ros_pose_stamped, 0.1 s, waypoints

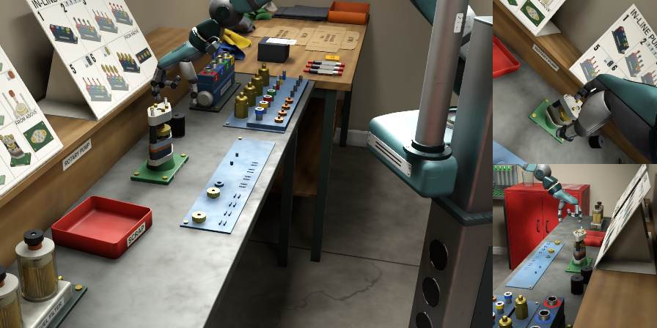R 354 578 1005, 1 0 -100, 47 88 1, 47, tips 15 4 125, 15 88 125, 6 44 74. Base. Camera -978 822 1472, 86 -27 -42, -29 -96 3
pose: {position: {x: 0.3537, y: 0.5777, z: 1.0046}, orientation: {x: 0.241, y: 0.971, z: 0.002, w: 0.003}}
gripper: {position: 0.0467}
thumb: {thumb_x: 0.0149, thumb_y: 0.0042, thumb_z: 0.1248}
index: {index_x: 0.0147, index_y: 0.0882, index_z: 0.1251}
middle: {middle_x: 0.0063, middle_y: 0.0438, middle_z: 0.0742}
base: {forward: 0.0000, left: 0.0000, turn_left: 0.000}

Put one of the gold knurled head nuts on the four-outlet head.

pose: {position: {x: 0.2914, y: 0.5441, z: 0.9846}, orientation: {x: 0.206, y: 0.979, z: -0.001, w: 0.002}}
gripper: {position: 0.0292}
thumb: {thumb_x: 0.0150, thumb_y: 0.0176, thumb_z: 0.1245}
index: {index_x: 0.0147, index_y: 0.0784, index_z: 0.1252}
middle: {middle_x: 0.0063, middle_y: 0.0438, middle_z: 0.0741}
